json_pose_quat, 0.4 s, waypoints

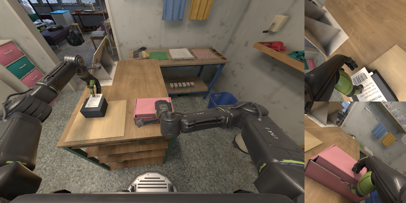R 429 -33 107, 32 2 -95, 95 6 32, 37, tips 15 21 124, 24 73 126, 6 74 125, -10 42 59, -22 41 53. L 594 374 96, -46 -2 -89, -89 -5 46, 53, tips 15 -13 124, 24 -81 126, 6 -80 125, -10 -40 66, -21 -40 60. Base. Head 0 48. Camera 103 1 563, 67 0 -75, 0 -100 0
{"right": {"position": [0.429, -0.033, 0.107], "rotation": [0.111, 0.675, 0.720, 0.117], "gripper": 0.037, "thumb": [0.015, 0.021, 0.124], "index": [0.024, 0.073, 0.126], "middle": [0.006, 0.074, 0.125], "ring": [-0.010, 0.042, 0.059], "little": [-0.022, 0.041, 0.053]}, "left": {"position": [0.594, 0.374, 0.096], "rotation": [0.170, 0.705, -0.668, -0.165], "gripper": 0.053, "thumb": [0.015, -0.013, 0.124], "index": [0.024, -0.081, 0.126], "middle": [0.006, -0.080, 0.125], "ring": [-0.010, -0.040, 0.066], "little": [-0.021, -0.040, 0.060]}, "base": [0.000, 0.000, 0.000], "head": [0.000, 0.839]}

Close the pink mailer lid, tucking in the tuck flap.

{"right": {"position": [0.425, -0.034, 0.092], "rotation": [0.058, 0.682, 0.726, 0.064], "thumb": [0.015, 0.020, 0.124], "ring": [-0.010, 0.041, 0.060], "little": [-0.021, 0.041, 0.054]}, "left": {"position": [0.570, 0.373, 0.095], "rotation": [0.170, 0.705, -0.669, -0.164], "gripper": 0.052, "middle": [0.006, -0.080, 0.126], "ring": [-0.010, -0.041, 0.065], "little": [-0.022, -0.039, 0.059]}}
